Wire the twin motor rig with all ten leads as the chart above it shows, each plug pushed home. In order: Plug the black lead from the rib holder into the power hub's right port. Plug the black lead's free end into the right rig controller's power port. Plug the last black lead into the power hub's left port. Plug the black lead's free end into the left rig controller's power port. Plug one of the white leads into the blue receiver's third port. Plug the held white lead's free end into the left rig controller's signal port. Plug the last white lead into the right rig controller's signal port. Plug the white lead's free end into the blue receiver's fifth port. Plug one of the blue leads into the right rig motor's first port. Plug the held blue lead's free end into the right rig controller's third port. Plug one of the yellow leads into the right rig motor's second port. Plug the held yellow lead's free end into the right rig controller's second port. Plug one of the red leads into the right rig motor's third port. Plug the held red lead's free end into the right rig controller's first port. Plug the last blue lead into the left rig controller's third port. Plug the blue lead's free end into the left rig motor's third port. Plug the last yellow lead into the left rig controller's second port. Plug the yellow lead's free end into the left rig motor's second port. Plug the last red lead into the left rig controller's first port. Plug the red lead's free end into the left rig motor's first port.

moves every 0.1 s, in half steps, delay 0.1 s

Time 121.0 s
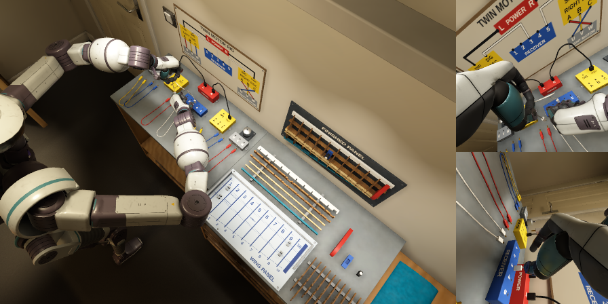C564 R441835486534566567424478561014t522534653i523582655m509554593e467779327 L431798488500600499431499428000t524450634i528435635m509444579e306772505

R488494493501490502500
R487490491501488502500e514438511
R484494490498488501500e513428517
R491490492500490500500e509450508
R484488488500486500500e498512486
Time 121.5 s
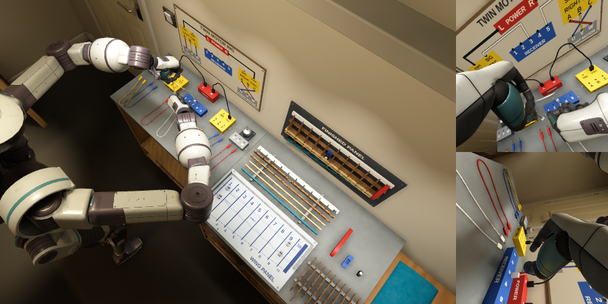C564 R438833484527565571418477553014t522534653i523582655m509554593e469764329 L431798488500600499431499428000t524450634i528435635m509444579e306772505

R478488484498482501500e491562469
R476482482501478502500e486574469
R470476482502472501500e482574476
R461472487502470501500e482564489
R458476513502476501500e489534518
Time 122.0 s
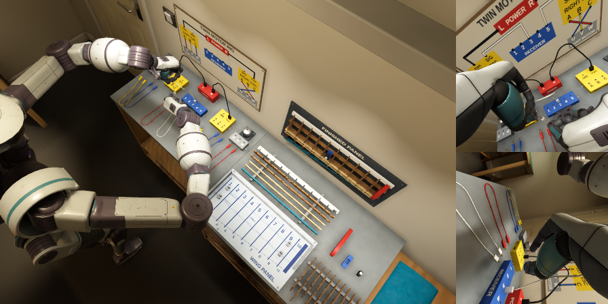C564 R430828480511565575409476534014t522534653i523582655m509554593e466781322 L431798488500600499431499428000t524450634i528435635m509444579e306772505

R462484541501486502500
R480496552
R499512546500500500500 L501502502498500501500
R510514534
R509510524
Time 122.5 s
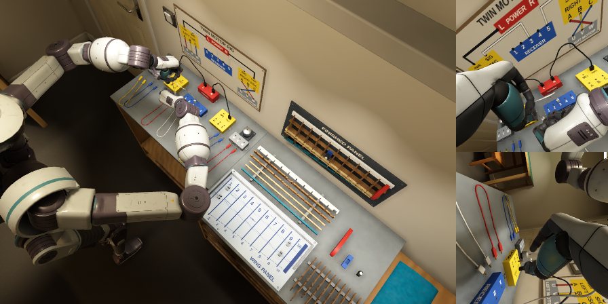C564 R425827491505565576407475528014t522534653i523582655m509554593e464785334 L431798489499600498431498428000t524450634i528435635m509444579e306772505

R506504513
R500502506
R501500502
hold
hold
